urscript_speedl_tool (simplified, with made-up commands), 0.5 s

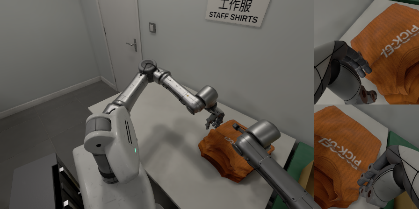R 396 625 388, -16 98 -10, 84 19 52, 0, tips 17 42 131, 26 57 136, 6 53 134, -11 55 131. L 288 625 576, -15 98 -8, -88 -17 -44, 37, tips 14 -24 134, 25 -77 136, 6 -77 135, -11 -78 132. Base. Camera 792, -1 63 78, 100 2 0

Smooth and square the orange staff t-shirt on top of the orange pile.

right: speedl(in_tool([-0.005, -0.002, -0.001, 0.02, 0.00, 0.00]), a=5)
right: rq_move(255)
right: set_thumb([0.013, 0.056, -0.026])
right: set_index([-0.009, -0.035, -0.018])
right: set_middle([-0.001, -0.016, -0.009])
right: set_ring([0.000, 0.000, 0.000])
left: speedl(in_tool([0.032, 0.010, 0.002, -0.06, 0.02, -0.13]), a=5)
left: rq_move(164)
left: set_thumb([0.000, 0.000, 0.000])
left: set_index([0.000, 0.000, 0.000])
left: set_middle([0.000, 0.000, 0.000])
left: set_ring([0.000, 0.000, 0.000])
set_base([0.000, 0.000, 0.000])
